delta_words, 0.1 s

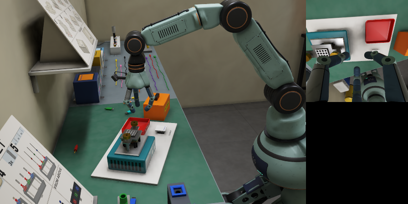R -74 496 1032, 0 100 1, 73 -1 69, 43, tips 0 -30 146, 26 15 147, -26 15 147. Base. Camera 1469, -2 42 91, 100 4 0

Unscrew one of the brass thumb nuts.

R left 12 up 6 near 47 tipnear 1 cw 6t500500500i500500500m500500500 B500500500
